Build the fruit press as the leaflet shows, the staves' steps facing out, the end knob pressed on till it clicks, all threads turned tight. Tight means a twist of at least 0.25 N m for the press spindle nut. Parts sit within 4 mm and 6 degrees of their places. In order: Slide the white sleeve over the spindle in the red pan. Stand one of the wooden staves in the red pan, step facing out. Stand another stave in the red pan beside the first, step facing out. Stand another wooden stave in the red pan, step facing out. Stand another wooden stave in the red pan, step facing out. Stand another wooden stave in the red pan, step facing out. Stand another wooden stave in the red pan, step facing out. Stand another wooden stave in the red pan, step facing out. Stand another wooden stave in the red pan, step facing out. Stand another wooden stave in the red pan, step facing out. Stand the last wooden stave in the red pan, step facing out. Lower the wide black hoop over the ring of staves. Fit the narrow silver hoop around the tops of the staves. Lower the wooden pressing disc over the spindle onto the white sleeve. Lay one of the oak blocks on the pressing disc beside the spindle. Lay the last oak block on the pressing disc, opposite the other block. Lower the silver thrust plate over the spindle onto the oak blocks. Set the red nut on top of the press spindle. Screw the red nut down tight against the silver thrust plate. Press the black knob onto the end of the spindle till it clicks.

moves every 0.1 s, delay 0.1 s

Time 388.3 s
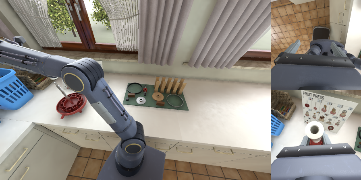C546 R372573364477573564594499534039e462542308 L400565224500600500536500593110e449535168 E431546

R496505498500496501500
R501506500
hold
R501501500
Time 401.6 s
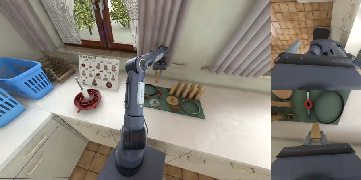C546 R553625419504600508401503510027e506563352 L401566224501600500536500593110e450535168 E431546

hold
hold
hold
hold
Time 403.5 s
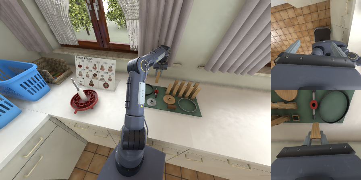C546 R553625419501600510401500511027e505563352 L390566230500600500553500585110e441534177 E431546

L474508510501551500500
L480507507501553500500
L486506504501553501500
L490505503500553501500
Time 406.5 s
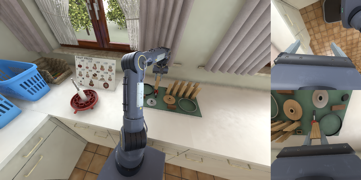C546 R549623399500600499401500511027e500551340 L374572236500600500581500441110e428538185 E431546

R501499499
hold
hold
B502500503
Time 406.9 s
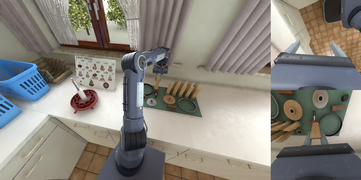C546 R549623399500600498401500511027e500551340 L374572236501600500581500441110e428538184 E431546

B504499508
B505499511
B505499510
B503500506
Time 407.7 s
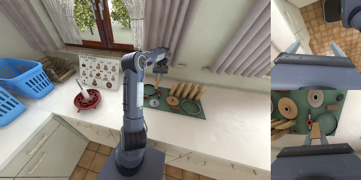C546 R549623399500600498401500511027e500551340 L375571236500600500581500441110e428538184 E431546

B502500504
B502499505
B503499506
B503500507
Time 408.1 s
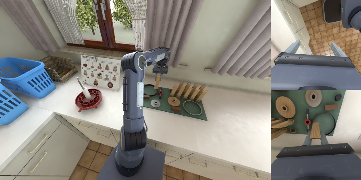C546 R549623399500600498401500511027e500551340 L374572236501600500581500441110e428538185 E431546

B504500507
B504499508
B504499508
B504500509
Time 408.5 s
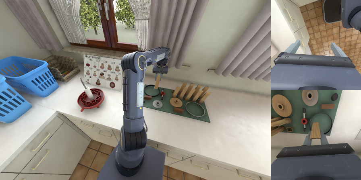C546 R549623399500600498401500511027e501551340 L374572236501600500581500441110e428538185 E431546

B504500509
B504499509
B504499508
B504499509
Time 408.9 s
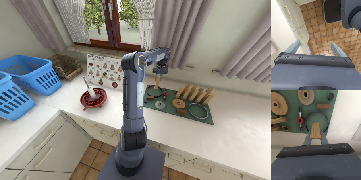C546 R549623399500600498401500511027e500551341 L374572236501600500581500441110e428538185 E431546

B505499509
B505499509
B504498508
B504498508
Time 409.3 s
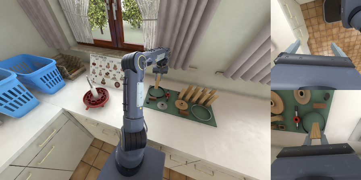C546 R549623399500600498401500511027e500551341 L374572236500600500581500441110e428538185 E431546

B499500498
B493501485
B490501478
hold
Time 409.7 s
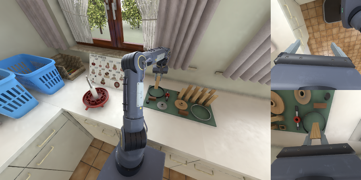C546 R549623399500600498401501511027e499551341 L375572236501600500581499441110e428538184 E431546

hold
hold
hold
hold
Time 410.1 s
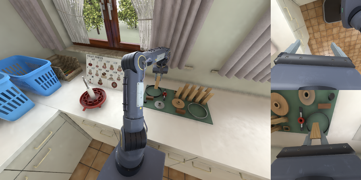C546 R549623399500600498401500511027e500551340 L374572236501600500581500441110e428538184 E431546

hold
hold
hold
hold
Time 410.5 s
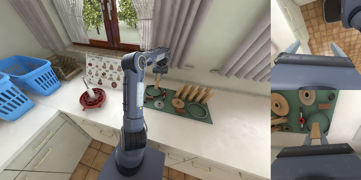C546 R549623399500600498401500511027e500551340 L374572236500600500581500441110e427538185 E431546

hold
hold
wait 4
B499500498
B497500495
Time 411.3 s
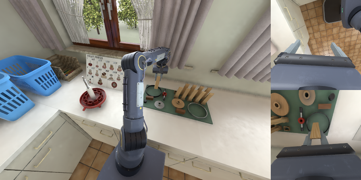C546 R549623399500600498401500511027e500551340 L374572236501600500581500441110e428538184 E431546

B496500492
B496500491
B500500500 E499500
E489500
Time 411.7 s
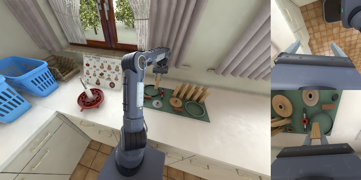C546 R549623399500600498401500511027e499551340 L374571236500600500581500441110e427538184 E431546

E468500
E450500
E448500
E463500
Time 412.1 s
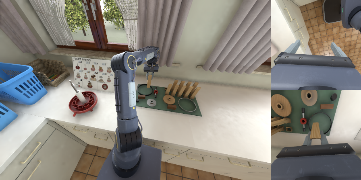C546 R526623404500600498400500498027e486551339 L375572219501600500588500452110e434538175 E424546

hold
hold
hold
hold
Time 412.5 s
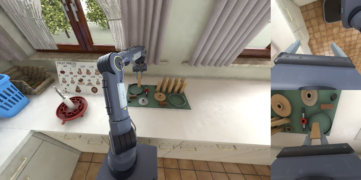C546 R509623406501600498401500488027e475551337 L377572207500600500592500461110e440538169 E418546

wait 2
B502501498
B512504489
B526509476
B535512467
B534512467
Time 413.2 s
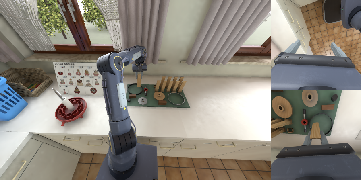C546 R508623405500600498401500488027e473551337 L376571207500600500592500461110e438538169 E418546

B525509476
hold
hold
hold
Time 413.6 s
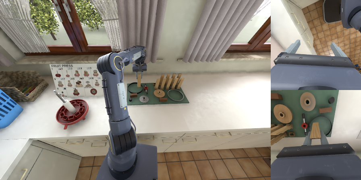C546 R510623406501600498401501488027e477551338 L377572207501600500592499461110e442538169 E418546

hold
hold
hold
hold
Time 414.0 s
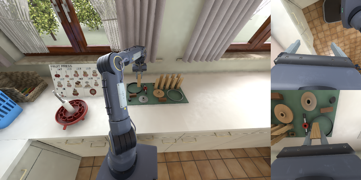C546 R509623406501600498401500488027e475551337 L377572207501600500592500461110e440538169 E418546

hold
R494494501500499500500
R485488505500495500500
R472480509500484500500
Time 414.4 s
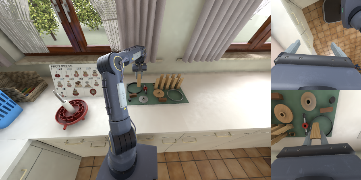C546 R508623406500600498401500488027e475551337 L377572207500600500592500461110e440538169 E418546

R462475512500471500500
R457474510500459500500
R457476507500449501500
R461479503500445501500
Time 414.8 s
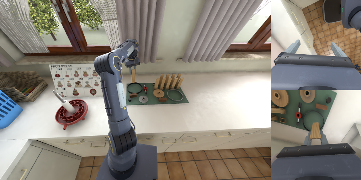C546 R493613411502600498413501450027e473550336 L377572207500600500592500461110e440538169 E418546

R463482500500443501500
R464485496500443501500
R465488494500443501500
R465490492500443501500
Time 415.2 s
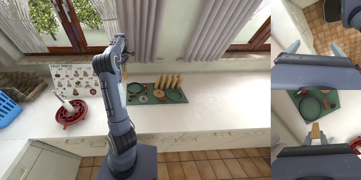C546 R476606412502600500478500402027e472548333 L377572207500600500592500461110e440538169 E418546

R466491490500444500500
R466492488500443500500
R466493487500442501500
R465495486499442501500
